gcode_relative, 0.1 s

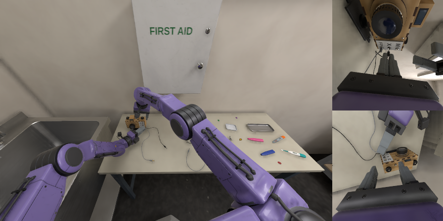R 694 -16 163, 22 14 -97, 23 95 19, 60. L 674 -8 65, 62 -77 -11, -5 -18 98, 6. Base. Head -16 41. Camera 131 -24 686, 73 -21 -65, -28 -96 0

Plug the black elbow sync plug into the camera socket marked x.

T2 G91 G1 X0.0 Y0.0 Z0.0 A0.0 B0.0 C0.0 S0.0
